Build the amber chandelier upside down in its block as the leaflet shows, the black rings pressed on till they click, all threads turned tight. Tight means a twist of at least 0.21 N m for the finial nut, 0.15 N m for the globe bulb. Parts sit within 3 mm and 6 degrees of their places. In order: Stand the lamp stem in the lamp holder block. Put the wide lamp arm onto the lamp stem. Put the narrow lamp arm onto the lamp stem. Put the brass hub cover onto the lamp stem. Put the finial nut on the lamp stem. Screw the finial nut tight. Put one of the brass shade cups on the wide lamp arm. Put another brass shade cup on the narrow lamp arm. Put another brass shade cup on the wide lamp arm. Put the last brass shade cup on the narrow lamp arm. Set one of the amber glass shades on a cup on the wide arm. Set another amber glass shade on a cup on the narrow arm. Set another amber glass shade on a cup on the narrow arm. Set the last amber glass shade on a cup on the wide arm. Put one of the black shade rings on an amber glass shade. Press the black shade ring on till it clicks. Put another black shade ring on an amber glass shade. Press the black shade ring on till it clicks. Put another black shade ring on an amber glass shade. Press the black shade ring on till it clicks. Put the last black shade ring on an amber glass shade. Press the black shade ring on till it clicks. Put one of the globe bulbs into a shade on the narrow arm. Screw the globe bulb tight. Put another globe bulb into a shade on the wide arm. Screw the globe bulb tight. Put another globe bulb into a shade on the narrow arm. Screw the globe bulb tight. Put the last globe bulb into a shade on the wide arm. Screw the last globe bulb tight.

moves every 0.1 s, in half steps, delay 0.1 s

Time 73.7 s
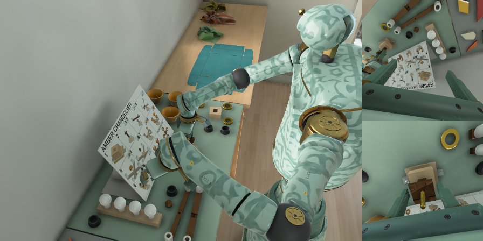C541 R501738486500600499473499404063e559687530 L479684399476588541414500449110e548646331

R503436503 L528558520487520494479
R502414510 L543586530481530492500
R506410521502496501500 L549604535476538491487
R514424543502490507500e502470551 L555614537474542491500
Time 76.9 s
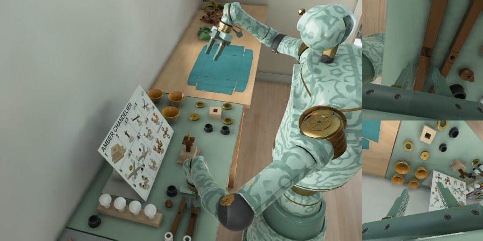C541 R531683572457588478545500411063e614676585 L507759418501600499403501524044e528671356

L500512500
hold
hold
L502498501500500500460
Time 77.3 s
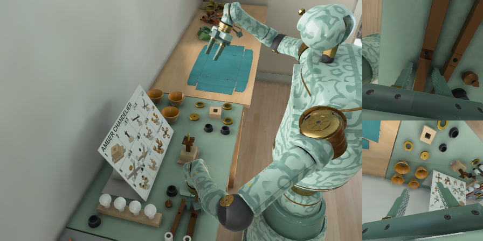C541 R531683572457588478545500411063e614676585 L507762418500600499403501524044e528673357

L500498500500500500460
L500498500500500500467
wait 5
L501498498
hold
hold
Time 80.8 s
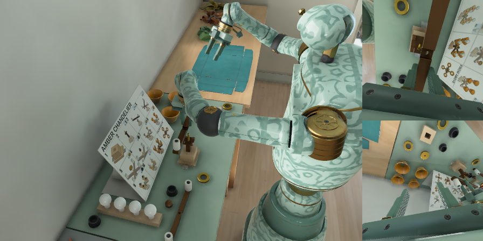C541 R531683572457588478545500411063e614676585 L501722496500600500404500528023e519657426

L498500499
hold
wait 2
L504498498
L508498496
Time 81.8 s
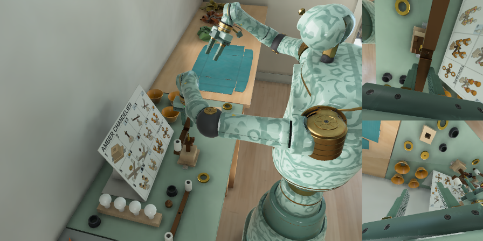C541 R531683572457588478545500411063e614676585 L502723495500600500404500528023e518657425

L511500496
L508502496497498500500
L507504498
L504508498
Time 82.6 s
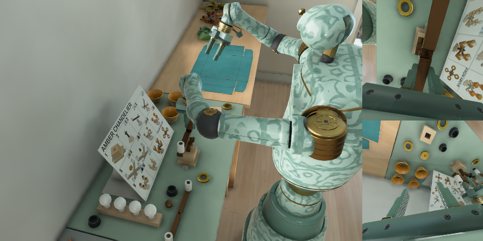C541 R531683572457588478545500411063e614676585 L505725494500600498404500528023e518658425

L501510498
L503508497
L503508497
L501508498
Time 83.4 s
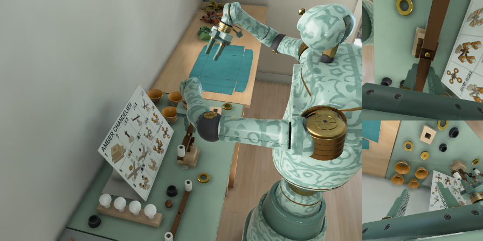C541 R531683572457588478545500411063e614676585 L505730494500600499404500528023e519661425

L500508500
L501508498
L501508498
L501510498
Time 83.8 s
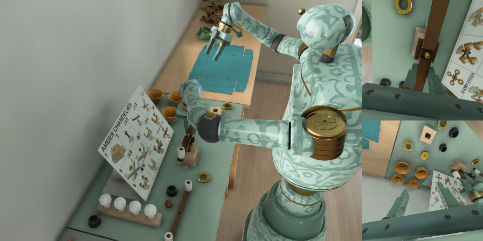C541 R531683572457588478545500411063e614676585 L505732494500600499404500528023e519663425

L500510500
L500508500
L501506498500500500515
hold
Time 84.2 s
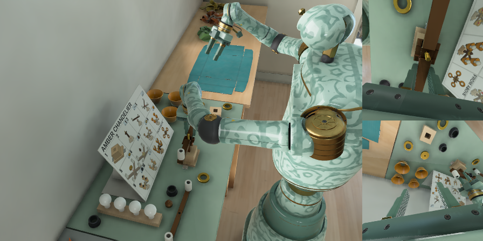C541 R531683572457588478545500411063e614676585 L505735494500600499404500528023e519664425

hold
L500500500
hold
hold
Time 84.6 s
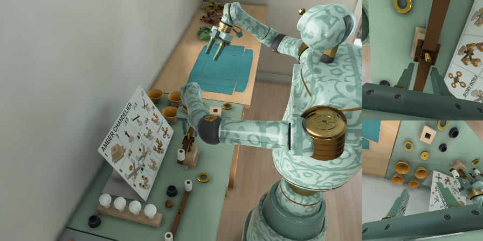C541 R531683572457588478545500411063e614676585 L505735494500600499404500528038e520664425

hold
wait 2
L501468498
L501436496e487456487
L498424483e483446476
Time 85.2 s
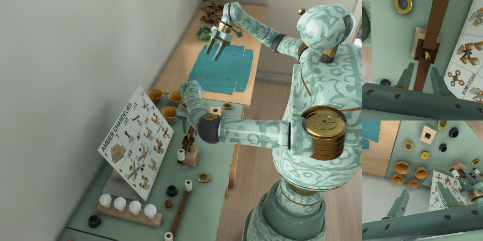C541 R531683572457588478545500411063e614676585 L505731494500600499404500528038e519663425

L496432466500500500497
L492450437
L488470407
L483480381500502497500
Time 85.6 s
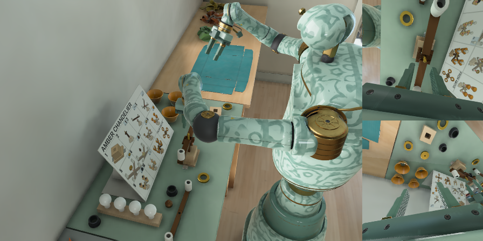C541 R531683573457588478545500411063e614676585 L504719484499600499404499528035e515653416

L482484370498502499497
L482490367500502500500
L481500368
L484514384498502499500
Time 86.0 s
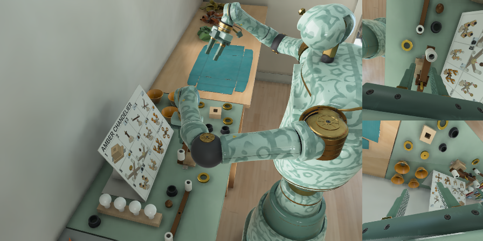C541 R531683572457588478545500411063e614676585 L500716458499600500404499529032e513651390

L488534400498502499497
L489562412498502499500
L488586416
L487596417
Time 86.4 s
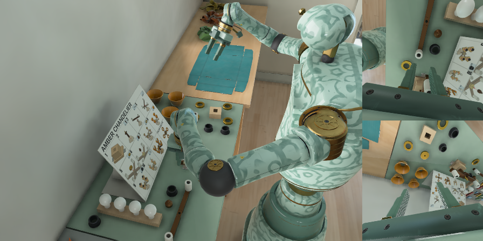C541 R531683572457588478545500411063e614676585 L497725437500600500405500531029e517655371

L489592422500502500500
L492572440
L494552457
L498526477
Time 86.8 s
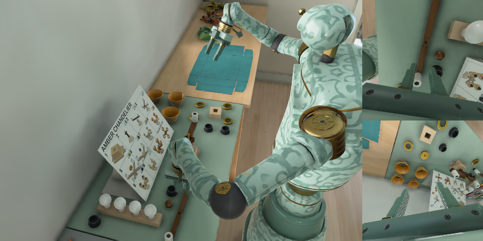C541 R531683572457588478545500411063e614676585 L495743422500600500405500532029e523665361

L499508492
hold
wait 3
L502498501
hold
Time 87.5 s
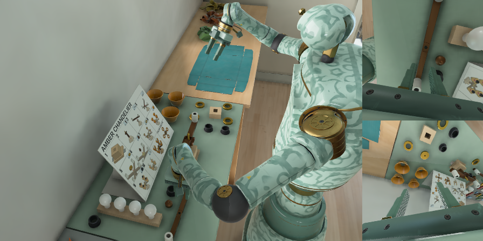C541 R531683572457588478545500411063e614676585 L495745421500600500405500531029e525666359

hold
hold
L500520500
L500542500
L500556500
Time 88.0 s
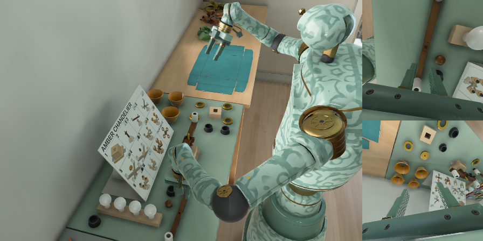C541 R531683572457588478545500411063e614676585 L495746421500600500405500531029e525667360

L500558500
L501554498
L501542498
L500524500
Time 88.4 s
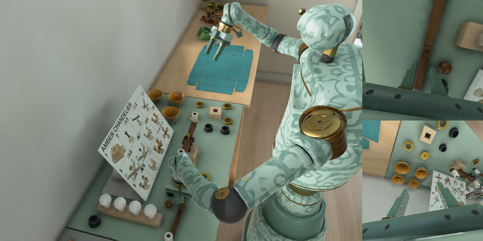C541 R531683572457588478545500411063e614676585 L495758421501600500405501531029e525673363

L502510501
L500502500
hold
hold
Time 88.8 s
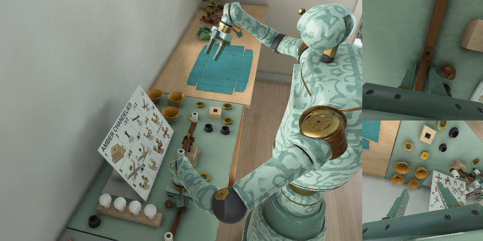C541 R531683572457588478545500411063e614676585 L495762421500600500405500531029e525675364

L501498498500500500471
hold
hold
hold
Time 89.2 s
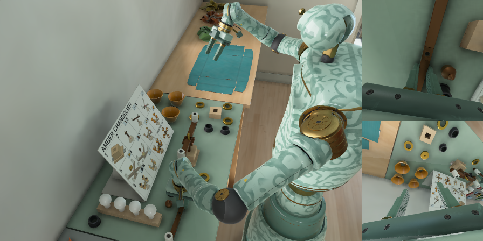C541 R531683572457588478545500411063e614676585 L495762421500600500405500531017e525675363

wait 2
L500470500
L500438500
L501404506500498500500
L502386510500494500500e489438486
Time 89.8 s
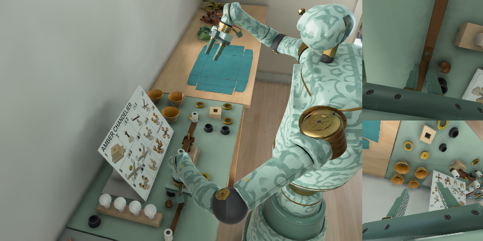C541 R531683572457588478545500411063e614676585 L495754421500600500405500531017e525672362

L500374513498490499500
L499374517500488497500
L499384520501486498500
L501400524500484500500
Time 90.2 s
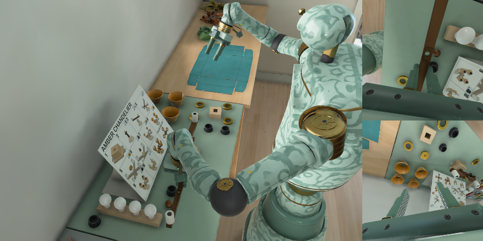C541 R531683572457588478545500411063e614676585 L494728424500600500403500524017e523659359

L501430537498474499500
L499458556498462499500
L497480583500442500500
L498492607502426501500
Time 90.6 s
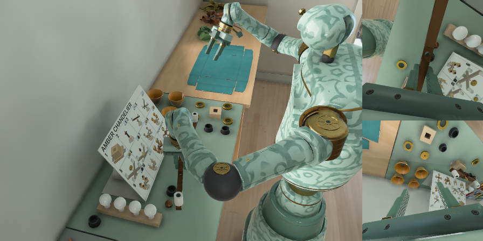C541 R531683572457588478545500411063e614676585 L494716433501600499400501500017e519651364

L497496621502416501500
L498498627500412500500
L498500627500408500500
L498502627500410503500
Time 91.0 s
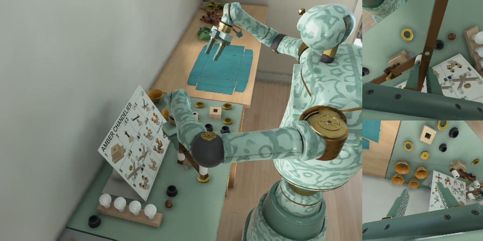C541 R531683572457588478545500411063e614676585 L493715459501600499420500441017e513647387

L498510614500420503500
L499520597502430501500
L500530567503452503500
L500534538502472501500
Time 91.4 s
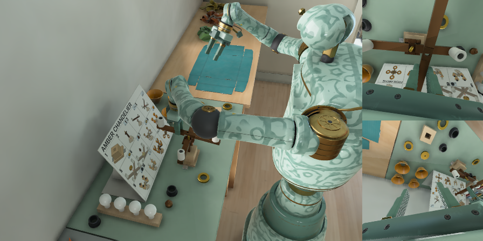C541 R531683573457588478545500411063e614676585 L493719481501600499464499407017e514646413

L500524516
hold
L501498498502500501500
hold
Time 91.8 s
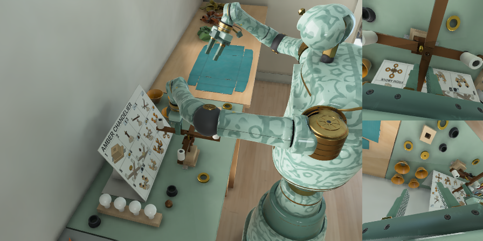C541 R531683572457588478545500411063e614676585 L492723485500600499471499404017e515649419

hold
L501498498500500497500
hold
L502500501
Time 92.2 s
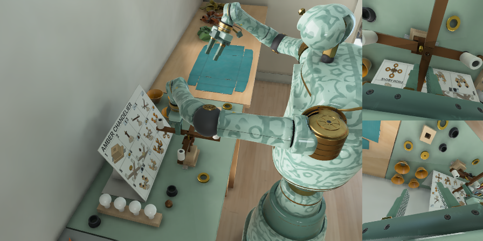C541 R531683572457588478545500411063e614676585 L492723485500600500472500404017e515649419

L502502504
L504504508500498500500
L502504510
L502506510
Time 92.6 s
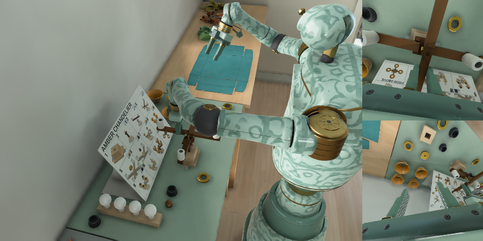C541 R531683572457588478545500411063e614676585 L493724486500600500473500404017e516650420

L504506508
L503506505
L502508501
L501510498
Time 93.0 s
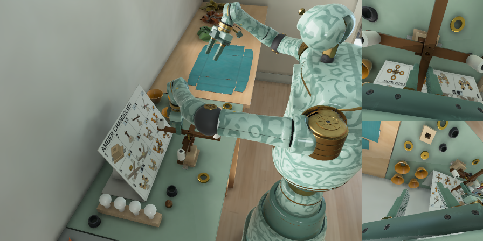C541 R531683572457588478545500411063e614676585 L493726488500600500473500404017e516651422

L501510498
L501508498
L501510498
L501510498
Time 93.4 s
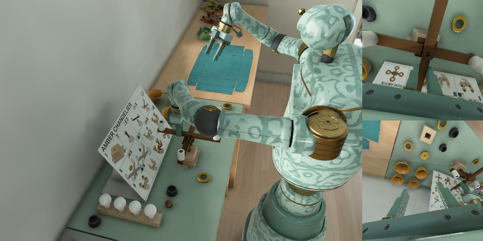C541 R531683572457588478545500411063e614676585 L493728488500600500473500404017e517653422

L503510497
L503508497
L501510498
L501510498
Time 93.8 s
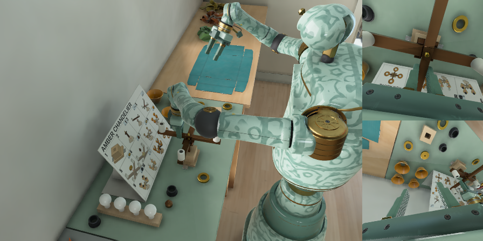C541 R531683572457588478545500411063e614676585 L493731487500600500473500404017e517654422

L501510498
L501510498
L501510498
L501510498
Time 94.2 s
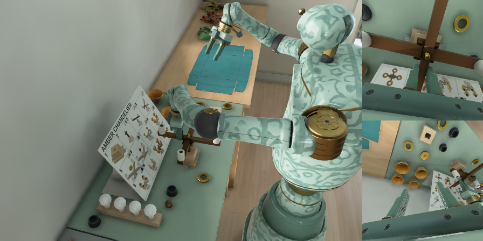C541 R531683572457588478545500411063e614676585 L493733487500600500473500404017e517656422

L501498498
hold
hold
hold
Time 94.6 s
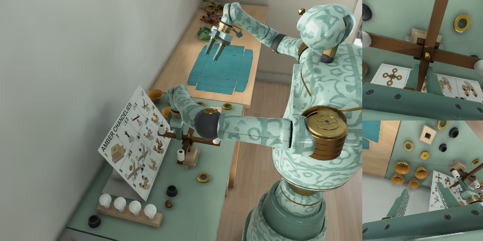C541 R531683572457588478545500411063e614676585 L493733487501600500473500404017e517656422

hold
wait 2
L501498498499500502500
L503498497500500503500
hold
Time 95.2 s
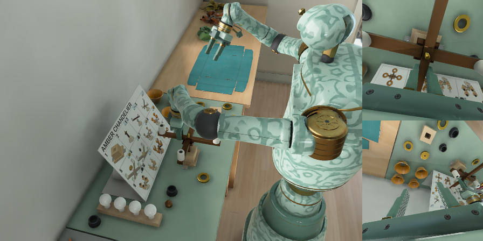C541 R531683572457588478545500411063e614676585 L493733487500600500473500404017e517656422

L501500496
L501502496
hold
L500506497
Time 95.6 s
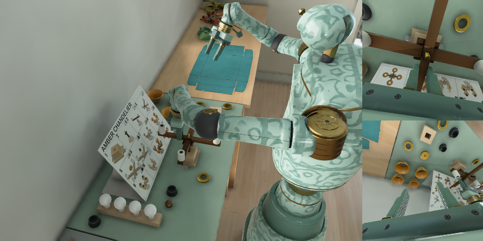C541 R531683573457588478545500411063e614676585 L493733487499600500473500404017e517656421

L501510498
L500510500
L500506500
hold
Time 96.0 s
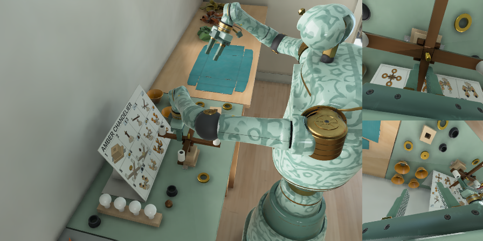C541 R531683572457588478545500411063e614676585 L493735487499600500473500404017e517657422

L501502498499500502515
hold
hold
L500500500
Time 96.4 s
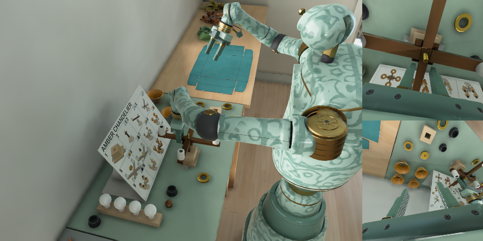C541 R531683572457588478545500411063e614676585 L493735487499600499473499404032e517657422

hold
hold
hold
R493526492502504494500 L501466498
R486554486506508489503 L501434493502502501500
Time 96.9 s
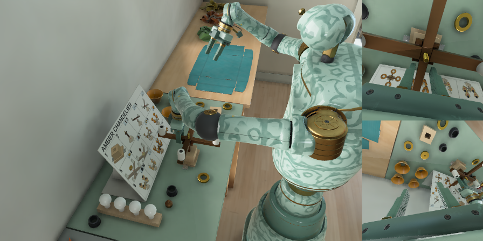C541 R531684572457588479545500411063e614676585 L493735487499600499473499404032e517657423

R476582478507512485500 L496420473502506504500
R473600473508516481504e464546471 L493424448502512507500
R470610470509518479500e458552463 L487432417504518511500
R468612469509518479500e456548459 L482442392507524513500
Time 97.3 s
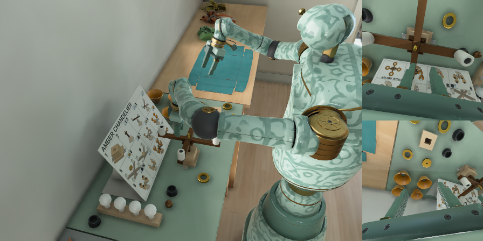C541 R525703568467594487536499407067e609682581 L492719480494600502467500406032e514647413

R468612466508518478500e451546455 L482448380507528516500
R468614466506518477504e448544450 L481450374507532516500
R468614469506518477500e447540444 L481452374509532515500
R470612470506518477500 L481450374509530515500
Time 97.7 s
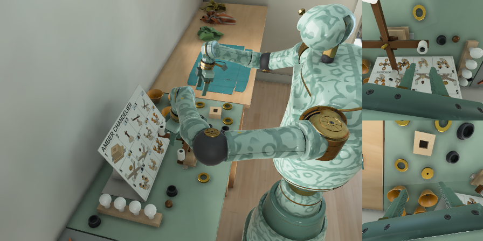C541 R518727561482598494523499403071e599692572 L488708455484598510448500415032e514641384

R473608470505516478500 L483450375510530516500
R474600471505514481500 L483448375511530514500
R481578479503512487500 L483448375513530513500
R489556488502508491500 L484450377513530513500
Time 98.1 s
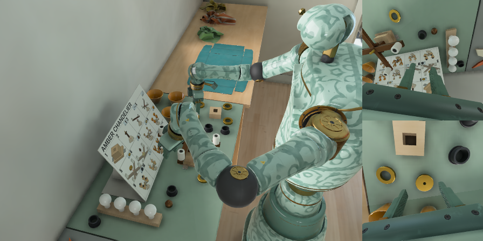C541 R512750555498600498512499401071e587698559 L484697428477594523430500428032e526641354

R495528496 L485452382513530513500
L487454389512528510500
L489462412509522508500
L494474438506514505500
